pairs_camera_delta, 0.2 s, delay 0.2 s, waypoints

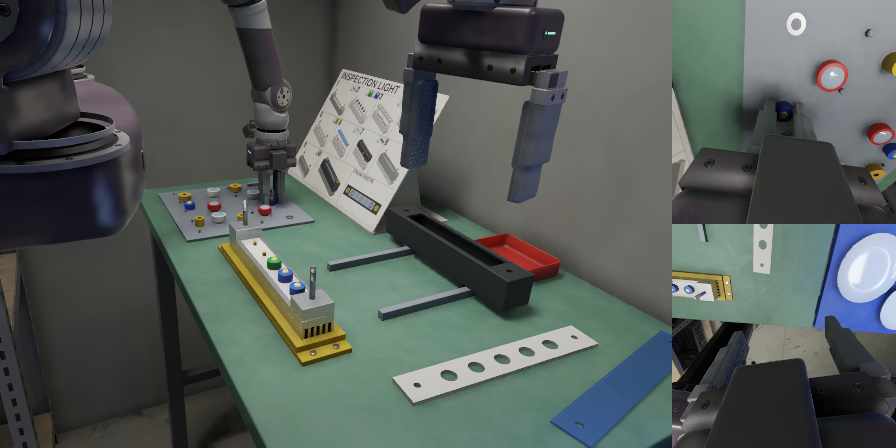R 107 -47 423, -5 92 39, 69 32 -65, 94. L -140 -56 1118, -5 92 39, -87 15 -46, 21. Base. Camera 405, 5 -92 -39

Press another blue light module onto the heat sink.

R: position x=+0 y=+0 z=+0 | L: position x=+3 y=-51 z=-33 rotation rx=+0.0 ry=+0.4 rz=+0.2 grip=-21 | base forward=+0 left=+0 turn_left=+0.0
